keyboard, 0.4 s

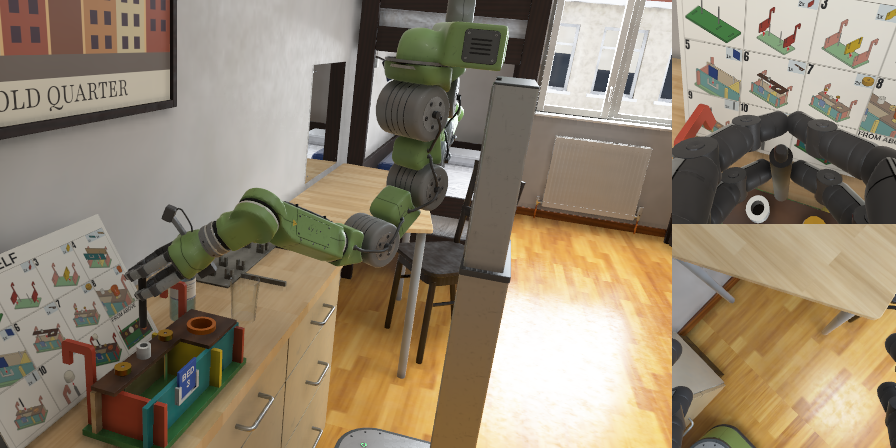R 348 461 2102, -25 90 36, 87 5 48, 126, tips 18 -74 147, 18 74 147, -18 74 147, -18 -74 147. L -310 455 946, -82 57 3, 4 -1 100, 0, tips 19 8 146, 18 -5 146, -18 -15 147, -18 12 146. Base. Camera 686, 3 32 95, 100 -9 0

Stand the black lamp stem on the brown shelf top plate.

L> d7 f9 s19 q1
